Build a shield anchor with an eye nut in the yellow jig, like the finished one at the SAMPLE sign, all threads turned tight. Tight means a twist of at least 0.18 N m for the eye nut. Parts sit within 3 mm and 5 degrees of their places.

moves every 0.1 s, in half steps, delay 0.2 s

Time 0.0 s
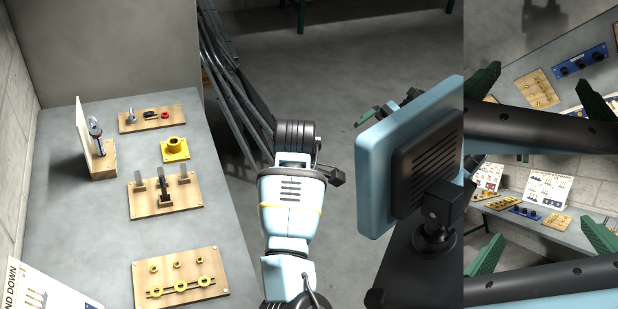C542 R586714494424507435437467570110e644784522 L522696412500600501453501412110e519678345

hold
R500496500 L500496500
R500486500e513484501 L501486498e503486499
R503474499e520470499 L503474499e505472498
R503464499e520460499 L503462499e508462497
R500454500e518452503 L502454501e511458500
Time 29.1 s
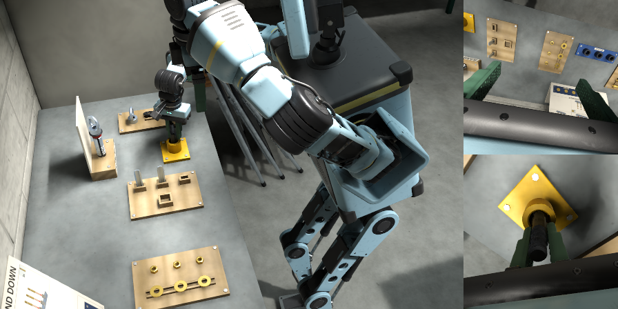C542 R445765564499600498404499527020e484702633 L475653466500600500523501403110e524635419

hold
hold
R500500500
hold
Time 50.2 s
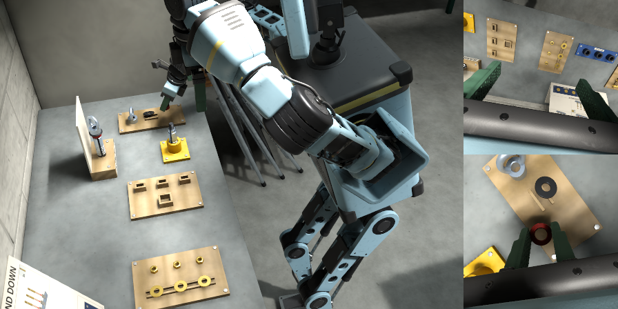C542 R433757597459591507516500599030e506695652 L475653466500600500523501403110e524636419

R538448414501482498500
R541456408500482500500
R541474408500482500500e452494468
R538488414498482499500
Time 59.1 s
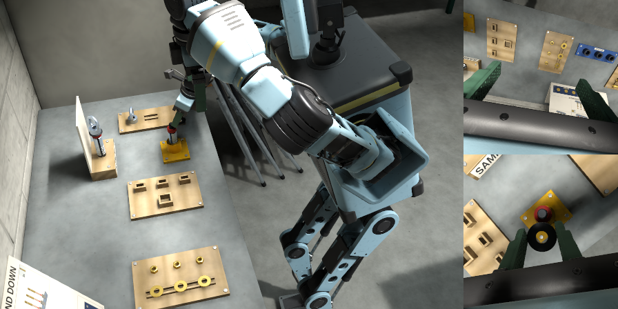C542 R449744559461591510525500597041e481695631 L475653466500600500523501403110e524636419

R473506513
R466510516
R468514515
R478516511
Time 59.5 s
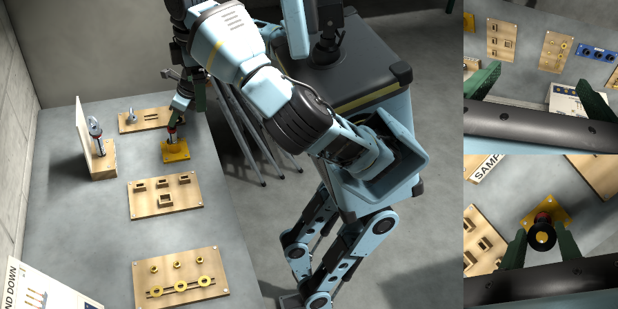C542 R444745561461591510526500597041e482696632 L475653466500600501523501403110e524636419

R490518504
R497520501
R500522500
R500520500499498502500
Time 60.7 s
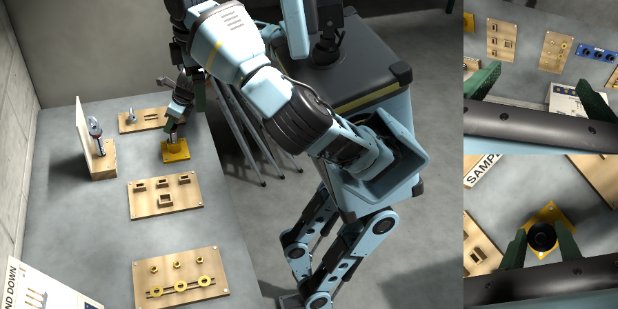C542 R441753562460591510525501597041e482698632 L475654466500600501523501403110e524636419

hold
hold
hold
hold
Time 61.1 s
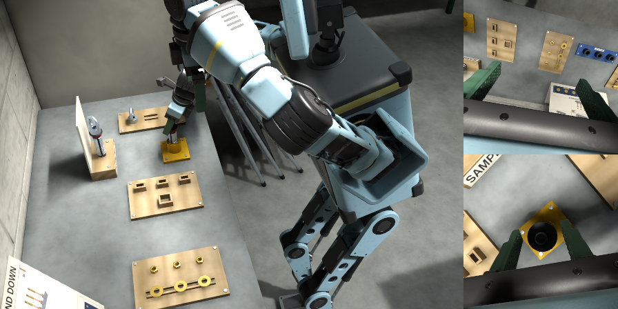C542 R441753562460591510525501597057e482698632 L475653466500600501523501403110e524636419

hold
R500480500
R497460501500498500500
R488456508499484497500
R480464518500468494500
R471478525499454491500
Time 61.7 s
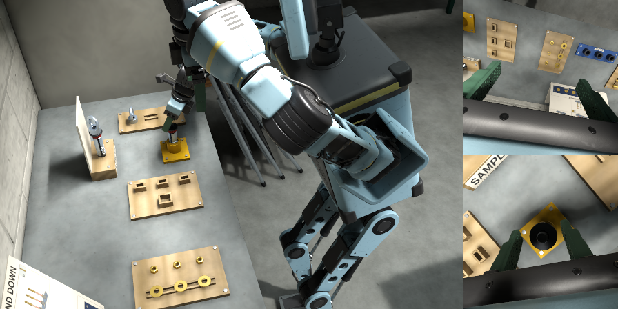C542 R441748562460591509523501597057e483696634 L475653466500600501523501403110e524636419

R467494528500444489500
R464502531503438488500
R463506535503434488500
R461512538504430489500
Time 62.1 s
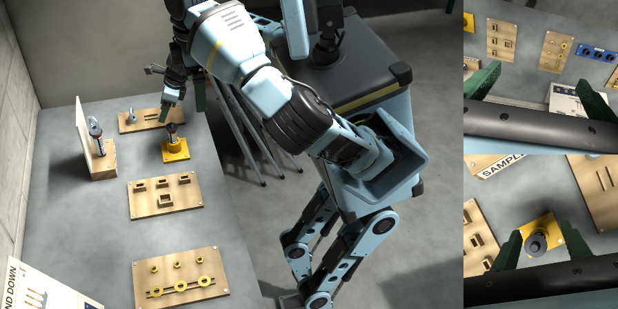C542 R434744568466594495487500599057e490694640 L475653466500600501523501403110e524636419

R460516540506426490500
R460520542509424488500e492498493
R460522542511424489500e481498482
R459522544514420493500e475502475
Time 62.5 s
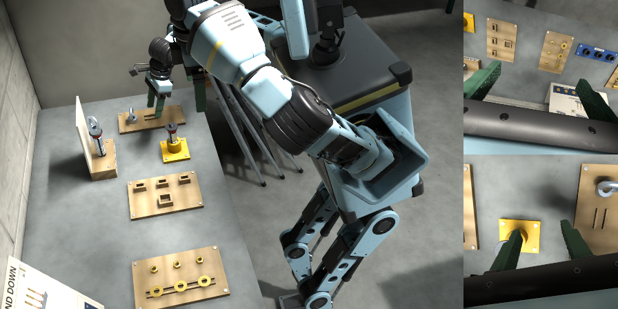C542 R426747576480597484439501579057e490694641 L475653466500600500523501403110e524636419

R458526546514418493500e469506469
R455524549515418495500
R453522553516416498500
R451522554517414500500
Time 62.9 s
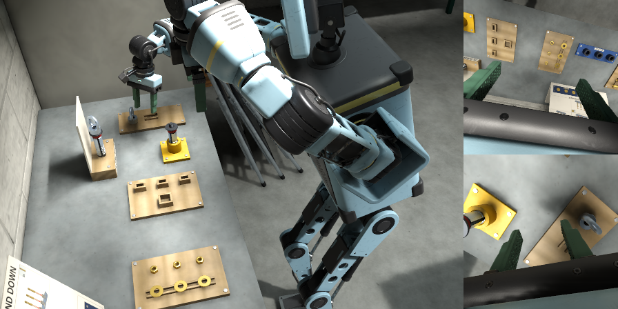C542 R416752585496599485405501531057e484695634 L475654466500600500523501403110e524636419

R448524555516412502500
R452522550516418502500
R463516539514438503500
R478510523507462503500
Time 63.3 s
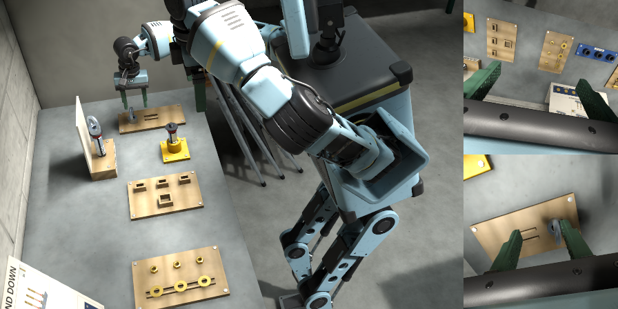C542 R405757597502600495405500468057e477697625 L475653466500600500523501403110e524635419

R491504512503484503500
hold
hold
R499500497500500500500
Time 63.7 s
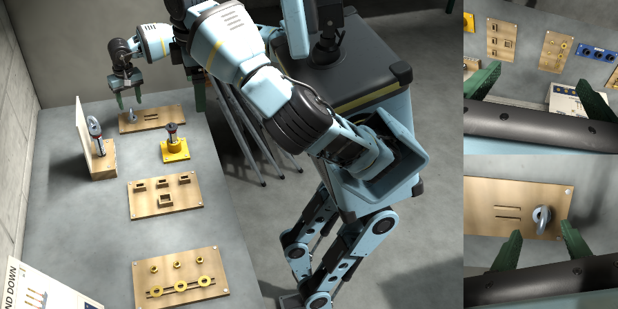C542 R401759601500600500416500446057e476697623 L475653466500600500523501403110e524635419

hold
hold
R498508499500508500493
R499520497500514500500
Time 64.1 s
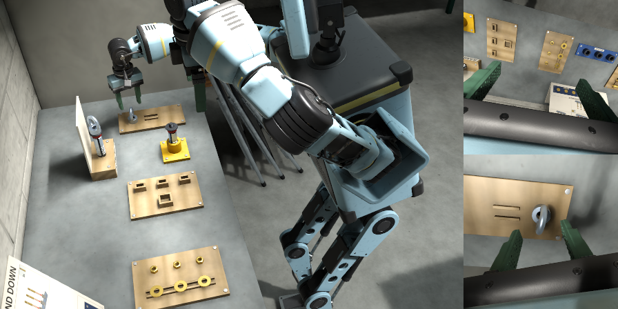C542 R401759601500600500416500446057e476697623 L475653466500600501523501403110e524635419

R499536497500510500500
R500548500
R500552500
R500550500
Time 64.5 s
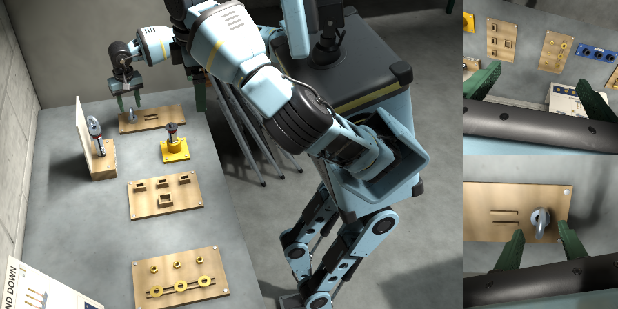C542 R401765600500600500412500452050e475700621 L475653466500600501523501403110e524636419

R500540500
R500530500
R499516502
hold
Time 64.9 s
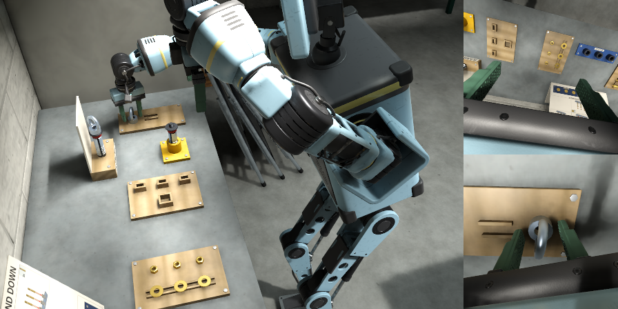C542 R401774600500600500412500452050e475704620 L475653466500600500523501403110e524635419

hold
R500500500502500501460
R500500500502500501460
R500500500500500500460
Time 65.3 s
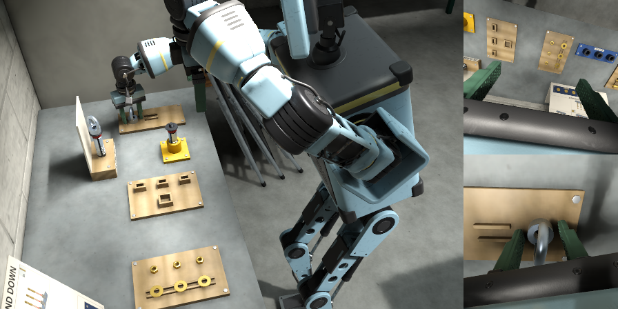C542 R401776600500600500412500452049e475705620 L475653466500600500523501403110e524635419

R500498500500500500468
hold
hold
hold
hold
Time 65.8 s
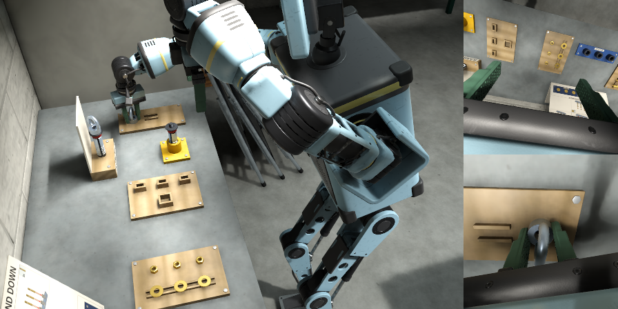C542 R401776600500600501412500452032e475705620 L475653466500600500523501403110e524636419

R500482500
R504462495498498499500
R517444483498478499500
R532436468500454500500
R546436454500432500500e520466536
R557442443501418498500e520468531
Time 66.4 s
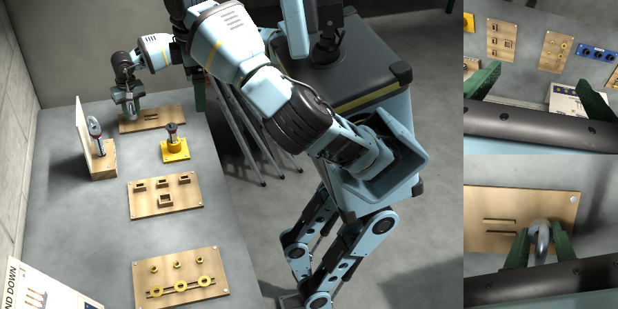C542 R403767598500600500418500442032e477700625 L475653466500600500523501403110e524635419

R563446439501412496500
R563448439501410496500
R563448439499408497500
R564450437499408497500
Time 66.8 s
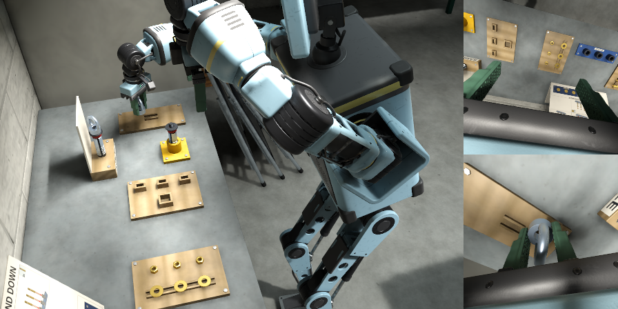C542 R416754586500600501467501406032e481694631 L475654466500600501523501403110e524635419

R567458434501408498500
R568466432501408498500
R568482432501412498500e494488493
R563494439501422498500
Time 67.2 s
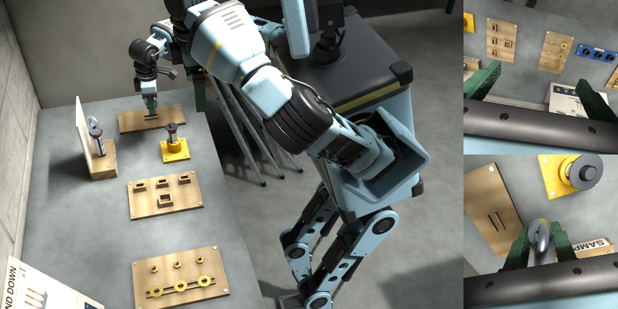C542 R430744573499600500535501406032e482692632 L475653466500600500523501403110e524635419

R549500453501440498500
R532500468499460497500
R515502484498480499500
R504500495
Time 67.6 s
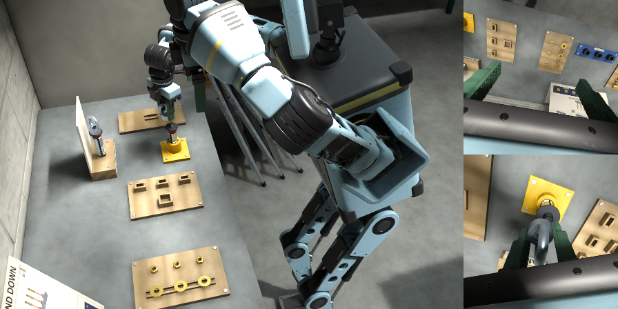C542 R443743562500600501577501436032e480691630 L475653466500600501523501403110e524635419

hold
hold
R499510504500496500500
R499520508501490498500
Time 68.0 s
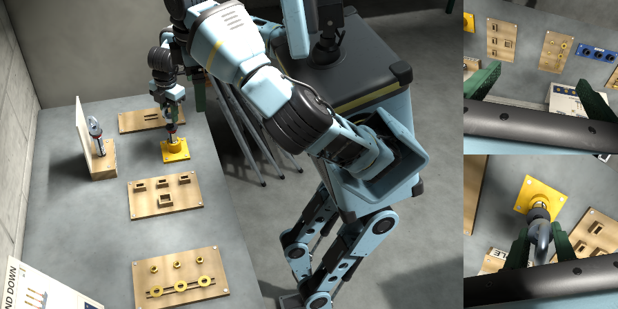C542 R444743561500600500581500441032e480691630 L475653466500600500523501403110e524635419

R499520508501492498500
R499516504
R499516502
R500514500
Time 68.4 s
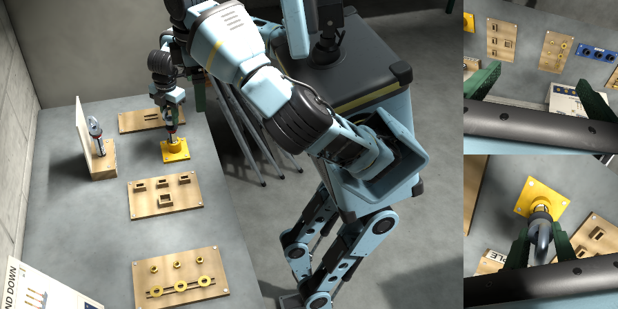C542 R443747562501600500584499445032e481693630 L475653466500600500523501403110e524635419

R500508500
R499504502502500501500
hold
hold
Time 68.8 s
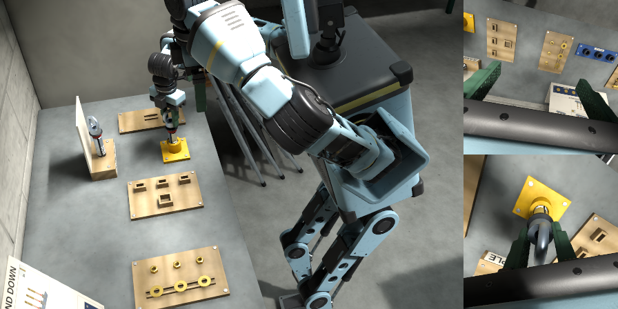C542 R443748561500600500584499445032e481693630 L475653466500600501523501403110e524635419

R499504502502532501500
R499504502502566501500
R499504502500588500500e500498500
R499504502500598500500
R499504502500604500500
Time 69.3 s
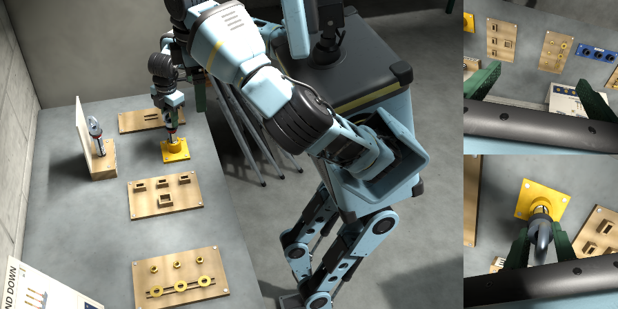C542 R443748562501600500562500422032e481693630 L475654466500600501523501403110e524636419

R500504500502606501500
R500504500500604500500e500498500
R499504502499604502500
R499504502499604502500
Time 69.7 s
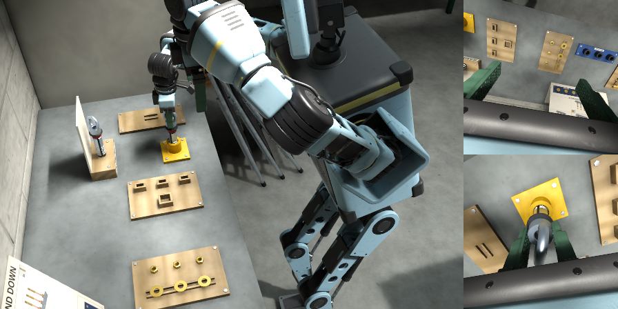C542 R443749562501600500491500400032e481693630 L475653466500600501523501403110e524635419

R500504500499606502500
R500504500499606502500
R500504500499604502500e500498500
R497504501499604502500
